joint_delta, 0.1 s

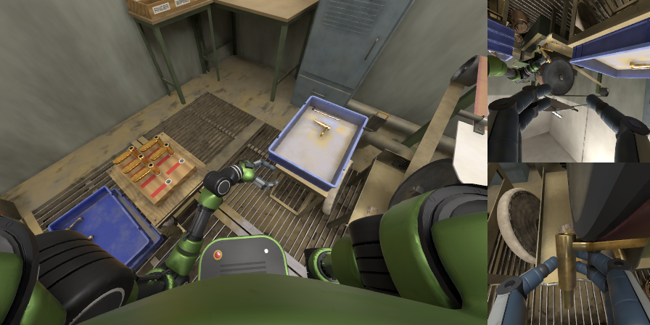R joints 96 0 97 56 -106 32, 196 -654 498, 49 -47 -74, -68 -73 2, 20, tips 0 -22 144, 12 16 146, -12 14 146. L joints -30 -9 125 28 -47 -128, 397 -145 693, -6 -94 -35, 100 -5 -3, 51, tips 0 35 145, 12 -34 146, -12 -33 147. Torso joints 292. Base. Head -4 58. Camera 100 -7 1283, 53 -4 -85, -7 -100 0

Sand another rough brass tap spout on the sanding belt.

R500499505499500498485t500528488i500475488m500473486 L500500500501501499501t500501500i500499500m500500500 B500500500 E500500
